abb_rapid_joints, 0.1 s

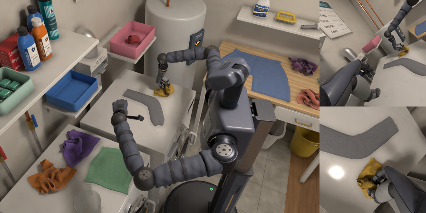R joints -36 86 18 89 87 -76 3, 320 -568 905, -65 6 -75, 75 -7 -66, 8, tips 16 38 123, 21 60 124, 4 61 125, -12 56 121, -28 58 109. L joints 79 21 -79 87 107 -38 -31, 540 -123 1092, 6 -43 -90, -11 89 -43, 41, tips 15 -19 124, 21 -75 126, 4 -75 126, -13 -75 122, -28 -78 110. Torso joints 745. Base. Camera 334 937 2224, 1 -70 -71, -100 -8 6
T_ROB_R: MoveAbsJ [-35.6,85.7,17.5,89.0,86.9,-75.9,2.7], vmax, fine, tool0;
T_ROB_R: g_MoveTo 7.5;
T_ROB_R: Set_thumb [15.9,37.8,122.8];
T_ROB_R: Set_index [21.3,59.6,124.4];
T_ROB_R: Set_middle [4.1,61.2,124.8];
T_ROB_R: Set_ring [-12.3,56.4,121.4];
T_ROB_R: Set_little [-27.7,58.3,109.1];
T_ROB_L: MoveAbsJ [79.4,21.1,-79.2,86.8,106.9,-38.0,-30.8], vmax, fine, tool0;
T_ROB_L: g_MoveTo 41.1;
T_ROB_L: Set_thumb [15.1,-18.8,124.5];
T_ROB_L: Set_index [21.2,-74.9,125.5];
T_ROB_L: Set_middle [4.1,-75.0,125.5];
T_ROB_L: Set_ring [-12.7,-75.4,121.9];
T_ROB_L: Set_little [-27.7,-77.5,109.5];
Set_torso [745.3];
Set_base [0.0,0.0,0.0];

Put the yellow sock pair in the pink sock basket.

T_ROB_R: MoveAbsJ [-39.8,96.2,10.9,86.8,97.1,-67.9,0.5], vmax, fine, tool0;
T_ROB_R: g_MoveTo 4.4;
T_ROB_R: Set_thumb [15.8,40.2,122.1];
T_ROB_R: Set_index [21.2,58.8,124.7];
T_ROB_R: Set_middle [4.0,61.3,124.5];
T_ROB_R: Set_ring [-12.3,56.3,121.4];
T_ROB_L: MoveAbsJ [79.4,21.1,-79.1,86.8,107.0,-38.0,-30.8], vmax, fine, tool0;
T_ROB_L: g_MoveTo 41.4;
T_ROB_L: Set_thumb [14.7,-18.3,124.5];
T_ROB_L: Set_index [21.2,-74.8,125.5];
T_ROB_L: Set_middle [4.2,-74.8,125.5];
T_ROB_L: Set_little [-27.6,-76.9,109.5];
